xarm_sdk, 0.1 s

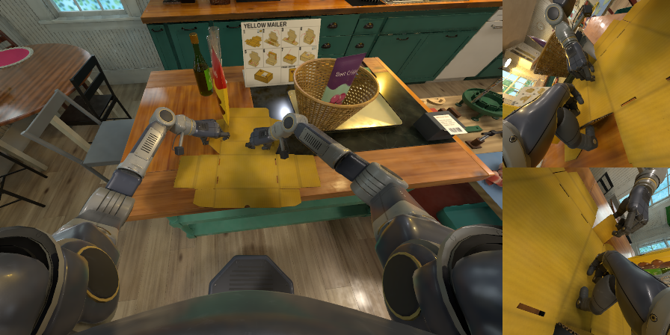R 607 -34 0, 30 1 -95, 6 100 3, 15, tips 17 26 106, 17 67 108, 6 43 74, -10 40 66, -22 39 60. L 608 140 47, 30 -17 -94, -13 97 -21, 30, tips 16 -16 107, 16 -78 108, 6 -43 74, -10 -40 66, -22 -39 59. Base. Head 0 57. Camera 102 1 628, 54 0 -84, 0 -100 0
right.set_servo_cartesian([607.4, -33.6, 0.4, 178.4, 17.2, 176.1])
right.set_gripper_position(129)
right.move_thumb(17.2, 25.9, 106.2)
right.move_index(17.2, 67.5, 107.6)
right.move_middle(6.1, 43.5, 74.0)
right.move_ring(-9.9, 40.1, 66.2)
right.move_little(-21.5, 39.1, 59.8)
left.set_servo_cartesian([607.6, 139.7, 47.0, -167.2, 15.4, -169.1])
left.set_gripper_position(264)
left.move_thumb(16.3, -15.7, 107.0)
left.move_index(15.9, -77.8, 107.6)
left.move_middle(6.4, -43.3, 74.3)
left.move_ring(-9.9, -40.2, 66.1)
left.move_little(-21.7, -38.8, 59.1)
base.move(0.0, 0.0, 0.0)
head.move(-0.2, 57.1)

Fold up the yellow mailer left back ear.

right.set_servo_cartesian([607.1, -35.1, -7.3, 178.7, 17.0, 176.2])
right.set_gripper_position(177)
right.move_thumb(17.2, 23.0, 107.3)
right.move_index(16.1, 72.2, 110.7)
right.move_middle(6.0, 43.5, 74.2)
right.move_little(-21.3, 39.1, 59.9)
left.set_servo_cartesian([609.2, 116.7, 57.6, -162.3, 12.4, -166.8])
left.set_gripper_position(257)
left.move_thumb(16.2, -15.9, 106.8)
left.move_index(15.8, -77.7, 107.6)
left.move_middle(6.3, -43.4, 73.6)
left.move_ring(-10.0, -40.6, 66.5)
left.move_little(-21.4, -39.5, 58.8)
base.move(0.0, -0.1, 0.0)
head.move(-0.2, 57.0)
